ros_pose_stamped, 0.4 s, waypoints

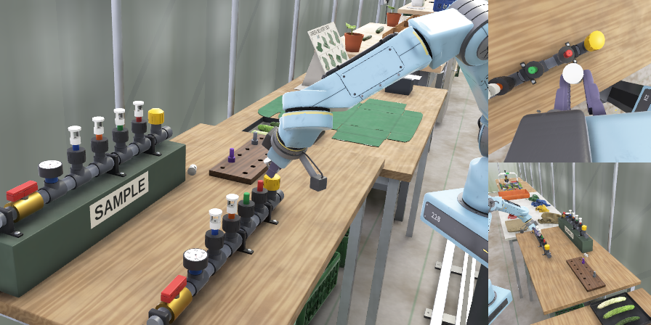R 642 -29 152, 1 -59 -81, -81 -48 34, 18. Base. Camera 1078 882 571, -35 -86 -37, -93 36 5
pose: {position: {x: 0.6422, y: -0.0289, z: 0.1517}, orientation: {x: 0.849, y: -0.429, z: 0.144, w: 0.274}}
gripper: {position: 0.0178}
base: {forward: 0.0000, left: 0.0000, turn_left: 0.000}

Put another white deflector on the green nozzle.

pose: {position: {x: 0.7006, y: -0.0162, z: 0.1396}, orientation: {x: 0.726, y: -0.539, z: 0.334, w: 0.267}}
gripper: {position: 0.0000}
base: {forward: -0.0003, left: -0.0002, turn_left: 0.000}
